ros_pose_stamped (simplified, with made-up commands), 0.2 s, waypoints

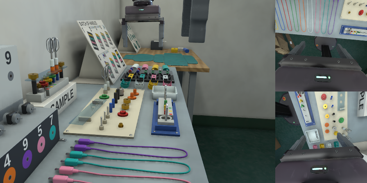R 470 -303 999, -3 13 -99, 99 -13 -5, 110. L 366 130 1064, 0 0 -100, 0 -100 0, 110. Base. Camera 416 529 1082, 8 -95 -29, -100 -9 2
right_pose: {position: {x: 0.4703, y: -0.3027, z: 0.9985}, orientation: {x: -0.751, y: -0.657, z: -0.032, w: 0.061}}
right_gripper: {position: 0.1100}
left_pose: {position: {x: 0.3660, y: 0.1301, z: 1.0635}, orientation: {x: -1.000, y: 0.000, z: 0.001, w: 0.001}}
left_gripper: {position: 0.1100}
base: {forward: 0.0000, left: 0.0000, turn_left: 0.000}

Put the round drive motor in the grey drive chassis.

right_pose: {position: {x: 0.4848, y: -0.3190, z: 1.0123}, orientation: {x: -0.716, y: -0.698, z: -0.007, w: 0.014}}
left_pose: {position: {x: 0.3665, y: 0.1295, z: 1.0628}, orientation: {x: -1.000, y: 0.000, z: 0.001, w: 0.000}}
base: {forward: -0.0003, left: -0.0002, turn_left: 0.000}
